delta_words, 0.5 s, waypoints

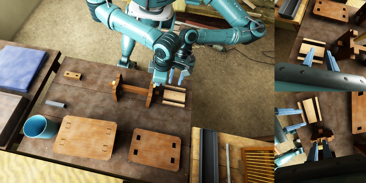R 102 509 271, 4 100 0, -20 1 -98, 15. L 200 587 311, -12 77 -63, -98 1 20, 35. Base. Camera 1397, 3 92 40, 100 -3 0

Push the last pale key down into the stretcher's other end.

R right 13 down 35 near 2 tipnear 1 close 15 L right 0
